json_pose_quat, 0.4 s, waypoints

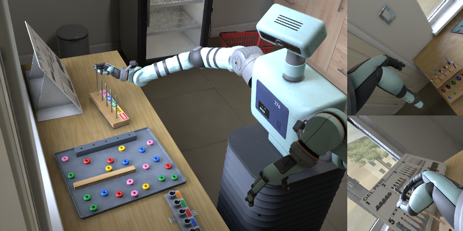R 552 -652 162, 93 32 20, 33 -95 1, 0, tips 15 31 90, 16 44 92, 6 38 52. L 404 388 426, 0 0 -100, -100 0 0, 81, tips 13 10 103, 18 -89 104, 3 -90 105. Base. Camera 889 870 1137, -34 -71 -62, -92 39 6
{"right": {"position": [0.552, -0.652, 0.162], "rotation": [0.125, -0.623, -0.108, -0.765], "gripper": 0.000, "thumb": [0.015, 0.031, 0.090], "index": [0.016, 0.044, 0.092], "middle": [0.006, 0.038, 0.052]}, "left": {"position": [0.404, 0.388, 0.426], "rotation": [0.001, -0.707, 0.707, 0.001], "gripper": 0.081, "thumb": [0.013, 0.010, 0.103], "index": [0.018, -0.089, 0.104], "middle": [0.003, -0.090, 0.105]}, "base": [0.000, 0.000, 0.000]}

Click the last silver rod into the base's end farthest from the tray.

{"right": {"position": [0.550, -0.651, 0.159], "rotation": [0.131, -0.621, -0.101, -0.766], "thumb": [0.016, 0.041, 0.084], "index": [0.018, 0.033, 0.085]}, "left": {"position": [0.404, 0.389, 0.426], "rotation": [0.000, -0.707, 0.707, 0.000]}}
